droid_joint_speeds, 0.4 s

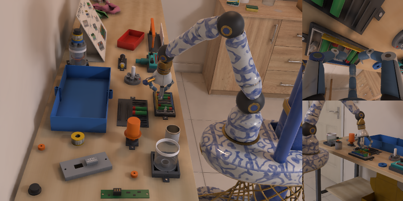R joints -2 20 -33 120 -6 35 64, 398 -241 61, 0 -28 -96, 3 -96 28, 31, tips 0 -24 133, 20 12 132, -20 12 132. Torso joints 445. Base. Camera 574 1213 994, -8 -83 -56, -100 3 9

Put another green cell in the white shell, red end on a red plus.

[0.10, 0.17, 0.35, -0.40, 0.54, 0.41, -0.12, 0.78, 0.000, 0.000, 0.000, 0.000, 0.000, 0.000, 0.000, 0.000, 0.000, 0.000, 0.000, 0.000, 0.000]
